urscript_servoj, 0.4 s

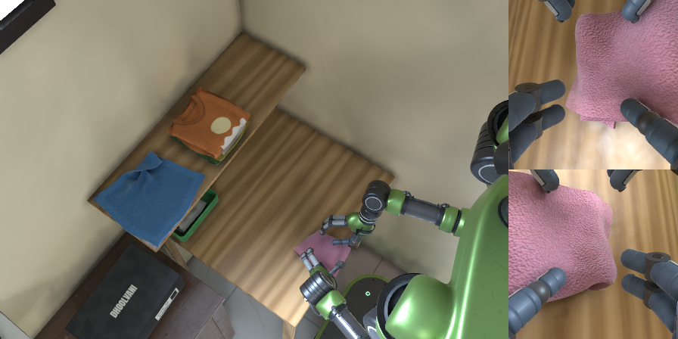R joints -12 -25 110 25 -84 -12, 354 -58 861, 54 53 -65, 77 0 64, 45, tips 0 -32 145, 12 31 147, -12 31 146. L joints -17 -25 109 24 -82 -6, 352 39 860, 55 -53 -65, -76 0 -64, 46, tips 0 32 145, 12 -31 146, -12 -31 146. Torso joints 735. Base. Camera 183 499 2493, 28 -34 -90, -81 -58 -4
servoj([-0.2116, -0.4416, 1.9160, 0.4289, -1.4716, -0.2010]) # right
rq_move(164) # right
set_thumb([0.000, -0.032, 0.145]) # right
set_index([0.012, 0.031, 0.147]) # right
set_middle([-0.012, 0.031, 0.146]) # right
servoj([-0.3050, -0.4371, 1.9108, 0.4232, -1.4282, -0.1095]) # left
rq_move(163) # left
set_thumb([0.000, 0.032, 0.145]) # left
set_index([0.012, -0.031, 0.146]) # left
set_middle([-0.012, -0.031, 0.146]) # left
set_torso([0.735])
set_base([0.000, 0.000, 0.0000])

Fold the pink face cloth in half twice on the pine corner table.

servoj([-0.1421, -0.5525, 1.9843, 0.4292, -1.4618, -0.2812]) # right
set_thumb([0.000, -0.031, 0.145]) # right
set_middle([-0.012, 0.031, 0.147]) # right
servoj([-0.3632, -0.5311, 1.9723, 0.4233, -1.3757, -0.0694]) # left
set_thumb([0.000, 0.031, 0.145]) # left
set_base([0.000, 0.000, 0.0001])
